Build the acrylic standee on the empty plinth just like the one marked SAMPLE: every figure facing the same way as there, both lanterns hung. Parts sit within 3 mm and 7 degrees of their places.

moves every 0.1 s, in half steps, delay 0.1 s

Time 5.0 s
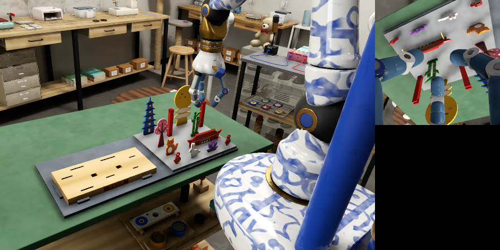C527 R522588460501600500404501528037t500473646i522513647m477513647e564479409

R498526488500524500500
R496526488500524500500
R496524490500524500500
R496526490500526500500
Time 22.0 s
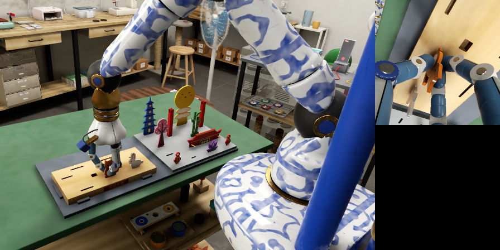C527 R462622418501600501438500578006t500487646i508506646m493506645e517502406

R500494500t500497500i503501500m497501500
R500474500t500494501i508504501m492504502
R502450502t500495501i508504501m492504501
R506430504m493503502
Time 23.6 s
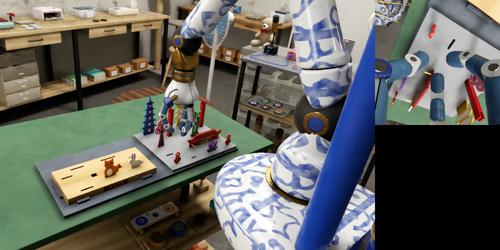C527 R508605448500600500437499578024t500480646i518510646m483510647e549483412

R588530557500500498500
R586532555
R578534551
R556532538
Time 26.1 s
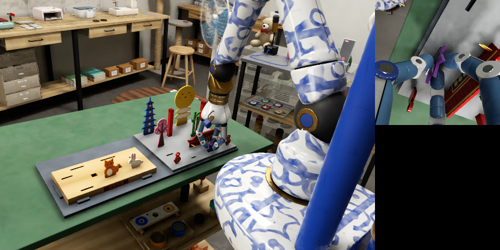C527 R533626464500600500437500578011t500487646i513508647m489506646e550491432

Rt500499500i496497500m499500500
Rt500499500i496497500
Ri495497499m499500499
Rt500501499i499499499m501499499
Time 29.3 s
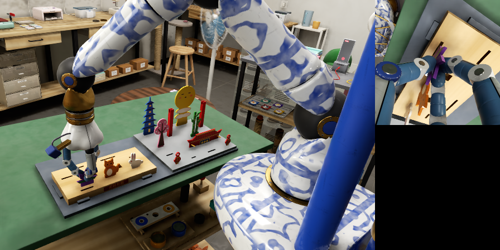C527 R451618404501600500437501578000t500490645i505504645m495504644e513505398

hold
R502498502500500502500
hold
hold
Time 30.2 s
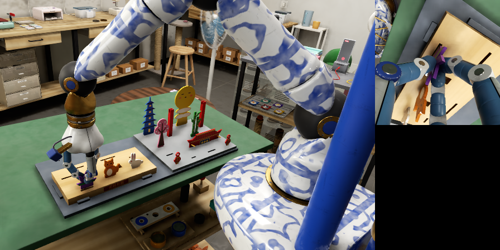C527 R450620405500600500437500578000t500490645i505504645m495504644e512506398

R500512500
R500510500
R500510500
R500508500
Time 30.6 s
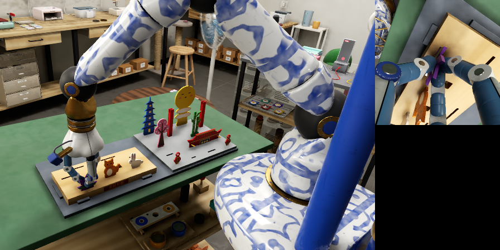C527 R451623404500600500437500578000t500490645i505504645m495504644e511507398

hold
hold
hold
R500500500t500514493i484490488m516490489
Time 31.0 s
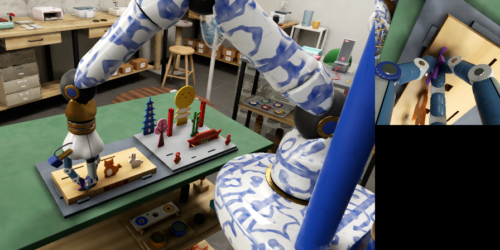C527 R450624404500600500437500578000t500490645i505504645m495504644e511508398

Rt500501499i498499499m502499499
Rt500499500i501500500m499500500
Rt500499500i501501500m499501500
Rt500499499i501501499m499501499
Rt500498499i502501499m498501499
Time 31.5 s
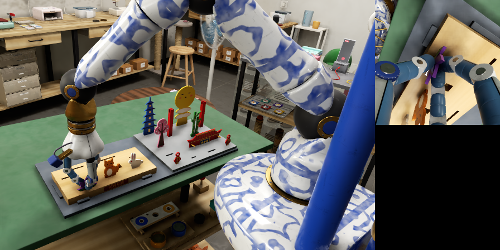C527 R450624404500600500437500578004t500487646i507505646m493505645e511508398

hold
Ri501500500
R500490500t500495501i507503501m494503501
R500472500t500495501i508504501m492504502
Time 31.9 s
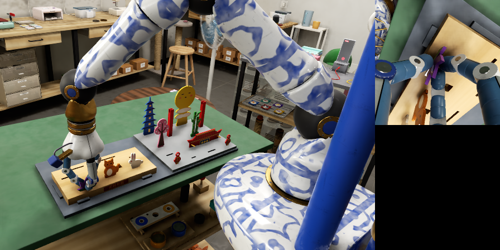C527 R450624404500600500437500578008t500485645i509506645m491506644e511508398

R504452504i508504501
R510440514m495502501
R520440532t500499501m497501501
R536448556i501500501
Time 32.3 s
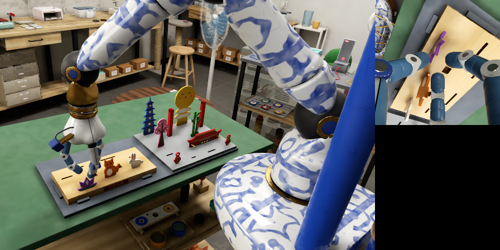C527 R452613407499600500437500578023t500481646i517510646m484510646e515502399

R551458574t500499500
R557466582
R557472582
R557474584
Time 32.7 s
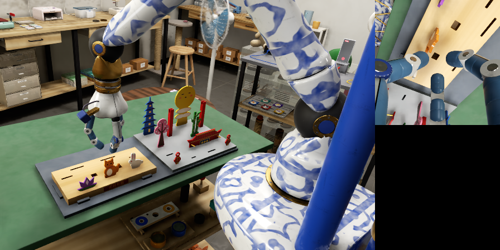C527 R463604423499600500437499578025t500480646i518510647m483510646e525495405

R557476584
R557478586
R557482586
R557486586
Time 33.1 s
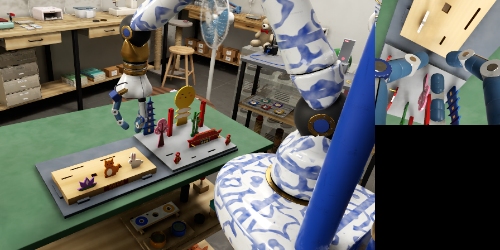C527 R476599441499600500437500578025t500479646i517510647m483510646e534490411

R559494586
R559502584
R549510570
R530518546
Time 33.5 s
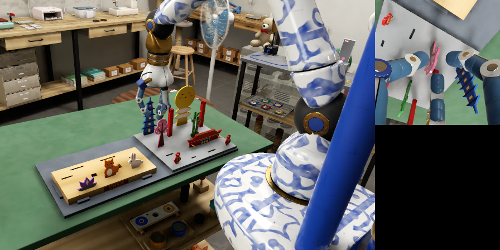C527 R489599460499600500437500578025t500479646i517510647m483510646e540489418

R516520524
hold
hold
hold
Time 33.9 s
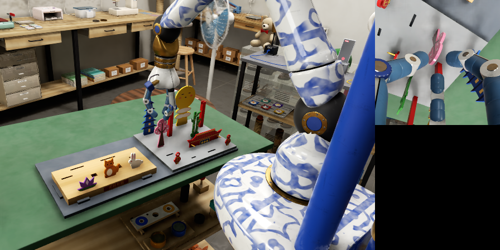C527 R492602464500600500437500578025t500479646i517510647m483510646e540490421

R500500500
R500502500
R500514500
R500528500
R500534502
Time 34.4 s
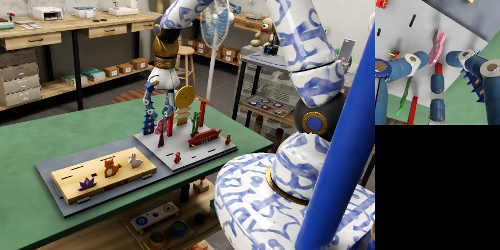C527 R492603464500600500437500578025t500479646i517510647m483510646e539491421

R500532500
R500520500
hold
hold
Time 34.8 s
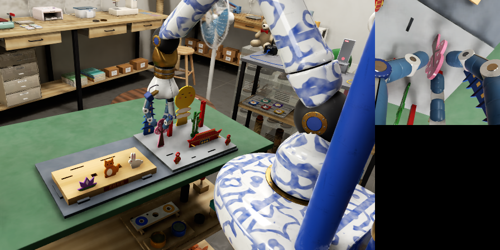C527 R491609464500600500437500578025t500479646i517510647m483510646e536493424

Rt500502500i498499500m502499500
R500500500t500504500i495497500m504498500
Rt500504500
Rt500504500i495497500m504498500
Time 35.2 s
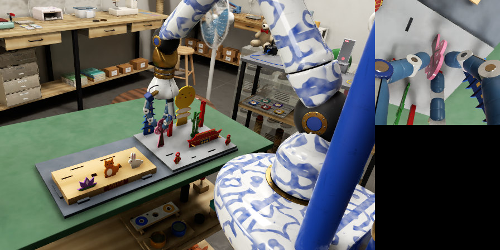C527 R491609464500600500437500578019t500482646i515509647m485509647e537493424

Rt500504500i495497499m504497500
Rt500504500i495497500m504497500
Rt500504500i495497500m504497500
Rt500504500i496498500m505498500
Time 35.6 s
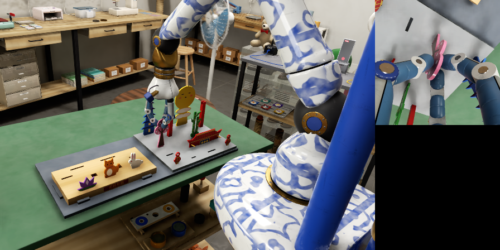C527 R491609464500600500437500578009t500487646i510505647m489506647e536493424

Rt500499500i499499500m505497500
Rm505497499
Rt500504498i495496497m504497497
Rt500516493i482490488m516490488
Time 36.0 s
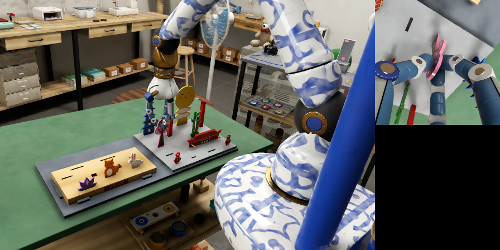C527 R491609464500600500437500578005t500486647i508505647m493504647e537493424

Rt500524486i472484477m525485478
Rt500526483i469482472m529483473
R500498500t500525484
R500486500m528483474
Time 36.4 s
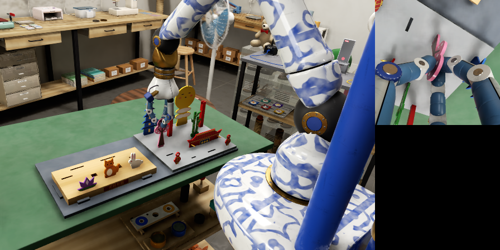C527 R491609464500600500437500578000t500490646i505504646m495504645e536493424

R498470498i471482473
R486458482
R468454464
R450462446
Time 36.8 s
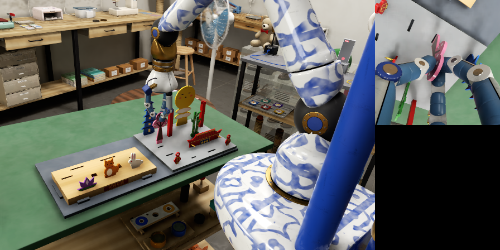C527 R489602462499600500437499578000t500490646i505504646m495504645e538491421

R440478434
R437496430
R442514434
R460524456
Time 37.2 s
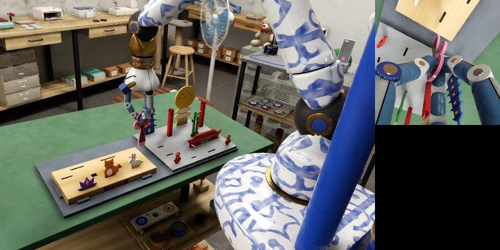C527 R476599448500600500437500578000t500490646i505504646m495504645e535491415

R480526478
R494516492
hold
hold
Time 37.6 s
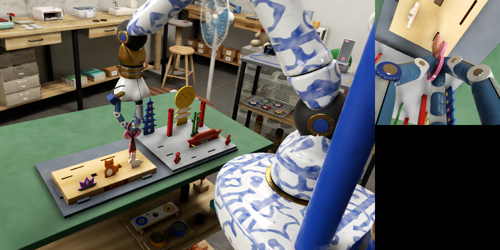C527 R472603443500600500437500578000t500490646i505504646m495504645e530493414

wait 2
R500502500
R500504500
R500508500
R500510500
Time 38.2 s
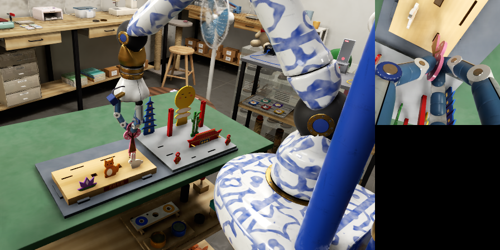C527 R472604443500600500437500578000t500490646i505504646m495504645e530493414

R502510500
R502510500
R500512500
R500512500
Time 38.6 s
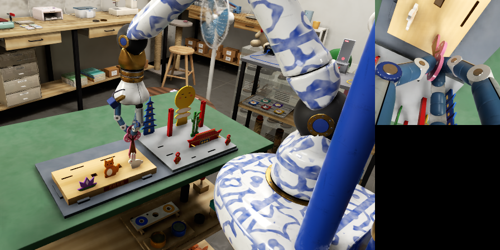C527 R472606443500600500437500578000t500490646i505504646m495504645e529494414

R500508500
hold
hold
R500502500t500514492i482489487m517490488
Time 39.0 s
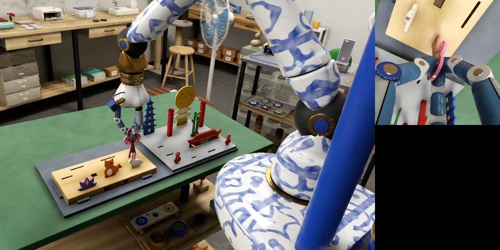C527 R472608443500600500437500578000t500490646i505504646m495504645e528495415

Rt500501499i498499499m502499499
Rt500499500i501500500m499500500
Rt500499500i501501500m499501500
Rt500499500i501501500m499501500
Rt500498499i502501499m498501499
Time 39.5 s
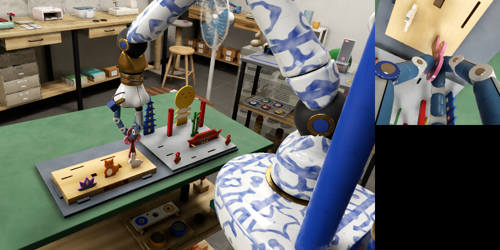C527 R472608443500600500437500578004t500487646i507505646m493505646e528495415

Rt500498499
Rt500498500
Ri503501500m497501500
Rt500500501i504501501m497501501
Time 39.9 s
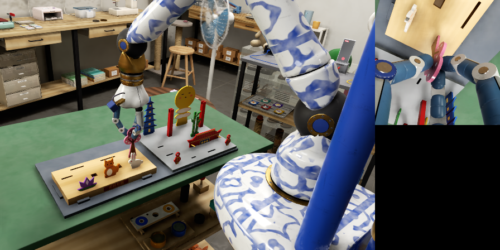C527 R472608443500600500437500578008t500485646i509506645m491506645e528495415

R500490500t500495501i508504501m492504502
R500470500i507504501
R506456504m494503501
R516456514t500498500
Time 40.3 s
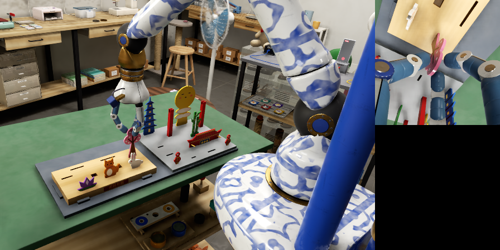C527 R472604443499600500437500578021t500481647i516509646m485509647e530494414

R532462530498502500500
R554474552i501500500
R570486565
R577492569
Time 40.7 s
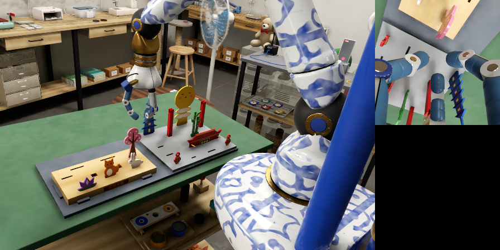C527 R481597452499600499438500578025t500480647i517510647m483510647e537490415

R577496571
R579500571
R579504571
R577506569
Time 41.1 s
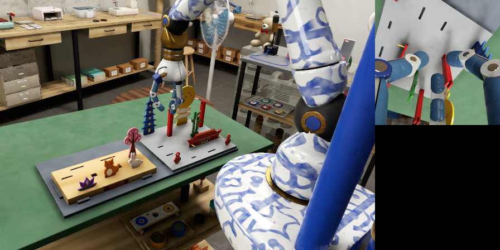C527 R499596467499600499438500578025t500480647i518510647m483510647e544488419

R577510569
R575518569
R562524558
R542526538
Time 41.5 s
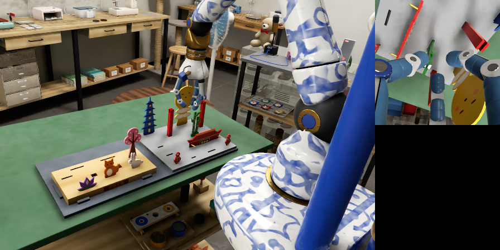C527 R515600482499600499438500578025t500480647i518510647m483510647e549489426

R520520518
R506510506
R502502502
hold
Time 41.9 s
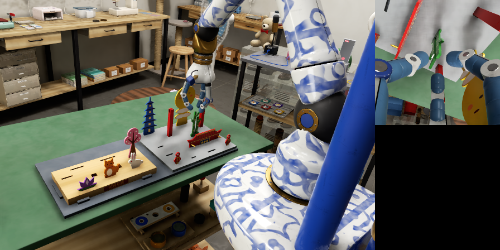C527 R519603486500600499438500578025t500480647i518510647m483510647e550491431

hold
R498512500
R498524500
R498538500500498500500
R500544500502498500500
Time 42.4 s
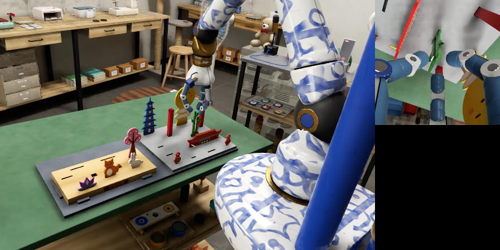C527 R519606486500600499438500578025t500480647i518510647m483510647e549492432

R500538498
R500526498
R500514500
hold
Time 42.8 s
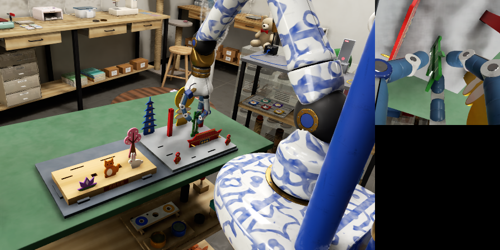C527 R519614486500600500437500578025t500480647i518510647m483510647e546495435

hold
Rt500503500i497498500m503498500
R500500500t500505500i495497500m505497500
Rt500505500
Rt500505500i495497500m505497500
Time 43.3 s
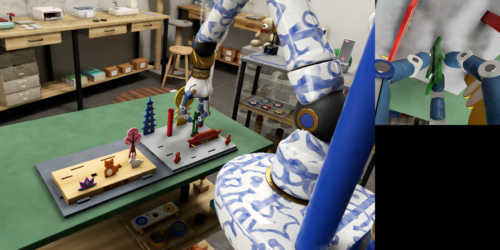C527 R519615486500600500437500578018t500483647i515508647m485509647e546495435

Rt500505500i495497500m505497500
Rt500505500i495497500m505497500
Rt500505500i495497500m505497500
Rt500501500i495497500m505497500
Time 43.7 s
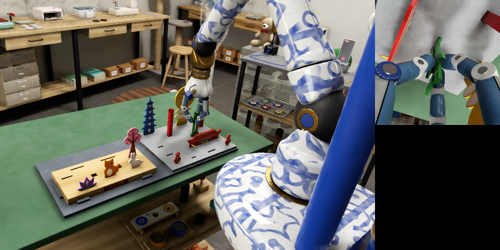C527 R519615486500600500437500578007t500488647i510506647m490506647e546495435

Rt500500499i494496499m501499499
Rt500511494i488492491m512492491
Rt500522488i478487482m523486482
Rt500528481i471483472m531482472
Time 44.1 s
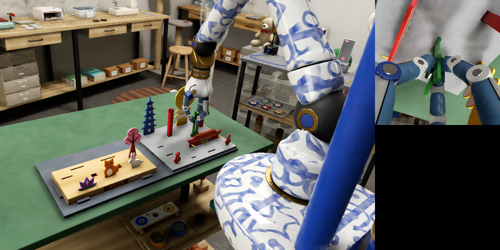C527 R519615486500600500437500578001t500489647i506504647m494504646e546495435

R500496500t500526482i472482474
R500484500t500525484i472482474m529482474
R496470496t500524484
R478460482
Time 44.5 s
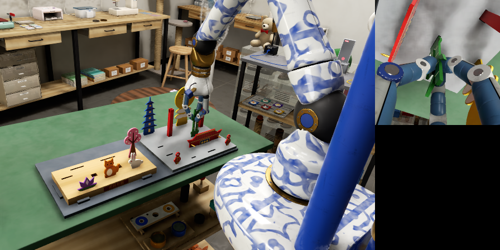C527 R519612486500600500437500578000t500491646i505504646m495504645e547494435

R458458466
R438464448
R426470441
R422476437
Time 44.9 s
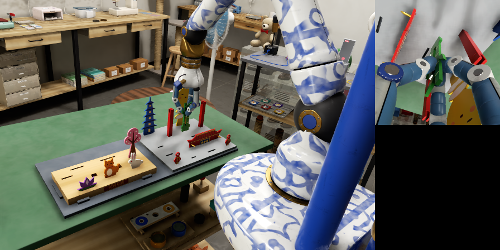C527 R508604477500600500437500578000t500491646i505504646m495504645e546491428

R422480435
R422486435
R420490435
R420492435e464508470
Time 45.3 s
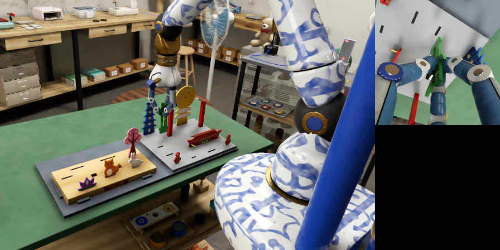C527 R490600463500600500437500578000t500491646i505504646m495504645e541490420

R420492433
R420496433
R420498435
R422500433
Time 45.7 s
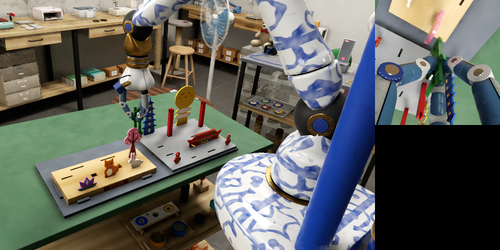C527 R473599448500600500437500578000t500491646i505504646m495504645e532492414

R421502431
R421506431
R421508431
R423512431
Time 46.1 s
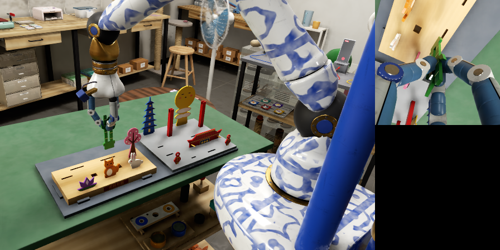C527 R455599433500600500437500578000t500491646i505504646m495504645e523498409

R425518431
R430524433
R440528436
R460530456
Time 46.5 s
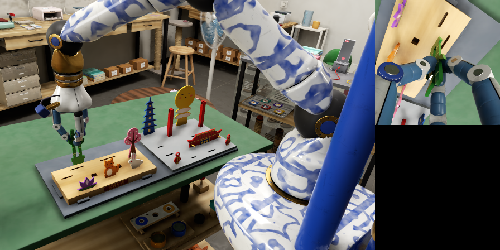C527 R439604418500600500437500578000t500491646i505504646m495504645e512507404

R480528478
R494516494
hold
hold
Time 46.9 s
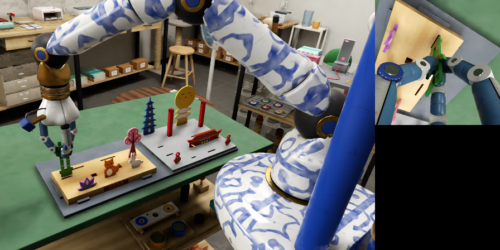C527 R435608413500600500437500578000t500491646i505504646m495504645e507513401

hold
R500500500
hold
R500502500
R500506500
R502510500
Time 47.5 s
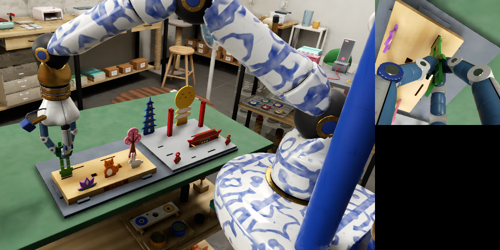C527 R435609413500600500437500578000t500491646i505504646m495504645e507512401

R502510500
R500510502
R500510500
R500512500
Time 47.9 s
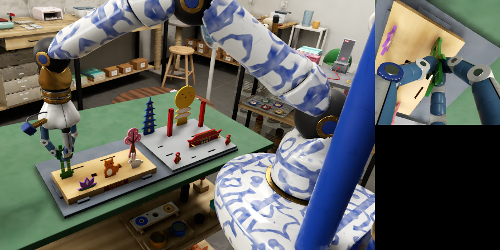C527 R435611413500600500437500578000t500491646i505504646m495504645e507513401

R500510500
hold
hold
R500502500t500517489i479487483m521487483
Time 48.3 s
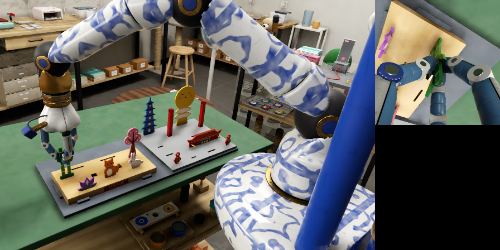C527 R435613413500600500437500578000t500491646i505504646m495504645e506514401

Rt500505497i493496496m507496496
Rt500499500i501500500m499500500
Rt500499500i501501500m499501500
Rt500499500i501501500m499501500
Rt500498499i502501499m499501499
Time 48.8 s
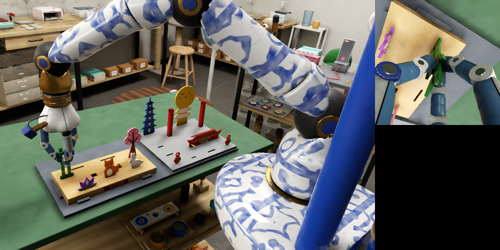C527 R435613414500600500437500578004t500489646i507506646m493506646e506514401

Rt500497499i502501499m498501499
hold
Rt500498500i503501500m497501500
Rt500500501i504501501m497501501
